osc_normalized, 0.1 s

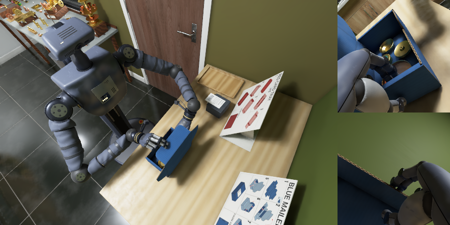R 539 -38 223, 97 12 -21, 21 3 98, 31, tips 14 25 124, 24 71 125, 7 70 125, -10 40 64, -22 39 58. L 509 105 50, 0 -17 -98, -1 98 -17, 30, tips 15 -24 124, 23 -69 125, 6 -69 125, -10 -41 65, -21 -38 59. Base. Camera 778 -205 969, -39 37 -84, 79 60 -9

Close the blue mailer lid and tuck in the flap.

[-0.028, -0.014, 0.013, -0.018, 0.064, 0.039, 0.40, 0.000, 0.000, 0.000, 0.000, 0.000, 0.000, 0.000, 0.000, 0.000, 0.000, 0.000, 0.000, 0.005, -0.001, 0.007, 0.000, 0.000, 0.071, 0.000, 0.000, 0.000, 0.37, 0.000, 0.000, 0.000, 0.000, 0.000, 0.000, 0.000, 0.000, 0.000, 0.000, 0.000, 0.000, 0.000, -0.004, 0.008, 0.000, 0.000, 0.000]
